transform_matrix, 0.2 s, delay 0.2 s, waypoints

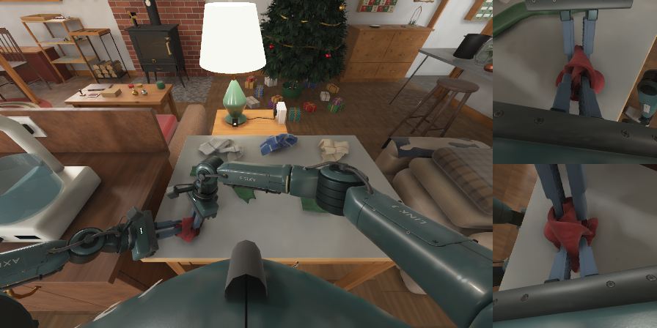R 384 162 787, -23 33 -91, 82 58 1, 13. L 362 206 800, 47 -69 -55, -88 -43 -21, 13. Base. Head 0 45. Camera 110 0 1321, 71 0 -71, 0 -100 0
right matrix: -0.532 0.815 -0.228 0.384 0.744 0.579 0.334 0.162 0.404 0.008 -0.915 0.787; gripper: 0.013
left matrix: 0.096 -0.877 0.471 0.362 -0.585 -0.433 -0.686 0.206 0.806 -0.210 -0.554 0.800; gripper: 0.013
base: 0.000 0.000 0.000
head: -0.001 0.786

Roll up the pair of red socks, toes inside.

right matrix: -0.530 0.815 -0.234 0.389 0.745 0.580 0.329 0.153 0.404 0.001 -0.915 0.788; gripper: 0.009
left matrix: 0.090 -0.876 0.474 0.362 -0.583 -0.432 -0.688 0.206 0.808 -0.215 -0.549 0.801
head: -0.001 0.791
